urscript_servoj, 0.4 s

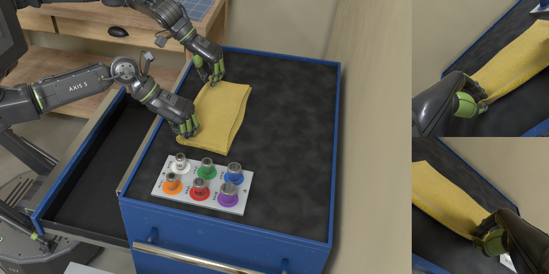R joints 91 19 -86 61 57 -60 47, 711 -103 978, 14 2 -99, 99 4 14, 3, tips 15 36 125, 24 53 126, 7 55 126, -10 40 66, -21 39 59. L joints 89 21 -81 59 58 -59 38, 716 128 979, 14 -1 -99, -99 9 -14, 4, tips 15 -36 126, 24 -55 126, 7 -55 127, -10 -40 66, -21 -39 60. Torso joints 374. Base. Camera 961 -797 1674, -19 69 -70, 96 27 0
servoj([1.5807, 0.3343, -1.4940, 1.0635, 0.9970, -1.0483, 0.8236]) # right
rq_move(247) # right
set_thumb([0.015, 0.036, 0.125]) # right
set_index([0.024, 0.053, 0.126]) # right
set_middle([0.007, 0.055, 0.126]) # right
set_ring([-0.010, 0.040, 0.066]) # right
set_little([-0.021, 0.039, 0.059]) # right
servoj([1.5460, 0.3718, -1.4144, 1.0384, 1.0102, -1.0374, 0.6709]) # left
rq_move(243) # left
set_thumb([0.015, -0.036, 0.126]) # left
set_index([0.024, -0.055, 0.126]) # left
set_middle([0.007, -0.055, 0.127]) # left
set_ring([-0.010, -0.040, 0.066]) # left
set_little([-0.021, -0.039, 0.060]) # left
set_torso([0.374])
set_base([0.000, 0.000, 0.0000])

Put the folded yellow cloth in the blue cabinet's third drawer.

servoj([1.5752, 0.3243, -1.4933, 1.0405, 1.0026, -1.0426, 0.8097]) # right
rq_move(255) # right
set_thumb([0.017, 0.059, 0.116]) # right
set_index([0.021, 0.039, 0.121]) # right
set_middle([0.005, 0.040, 0.120]) # right
set_ring([-0.010, 0.040, 0.064]) # right
set_little([-0.021, 0.040, 0.057]) # right
servoj([1.5422, 0.3562, -1.4135, 1.0057, 1.0177, -1.0302, 0.6525]) # left
rq_move(255) # left
set_thumb([0.016, -0.054, 0.120]) # left
set_index([0.022, -0.045, 0.123]) # left
set_middle([0.005, -0.045, 0.123]) # left
set_ring([-0.010, -0.040, 0.065]) # left
set_little([-0.021, -0.039, 0.059]) # left
set_base([0.000, 0.000, 0.0006])
